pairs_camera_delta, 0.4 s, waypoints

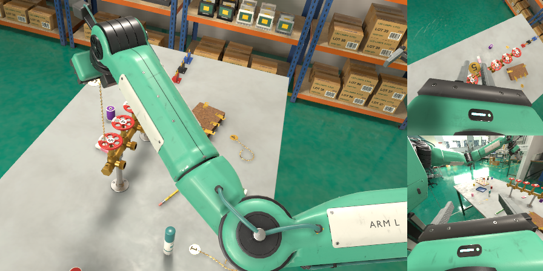R 520 -153 903, -75 49 -45, -66 -63 40, 110. L -236 -128 768, -47 13 87, 80 -35 49, 29. Camera 852, 13 -73 -67

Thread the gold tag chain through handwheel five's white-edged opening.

R: position x=+0 y=+0 z=+0 rotation rx=+0.0 ry=-0.1 rz=+0.1 | L: position x=+0 y=+2 z=+2 grip=-6
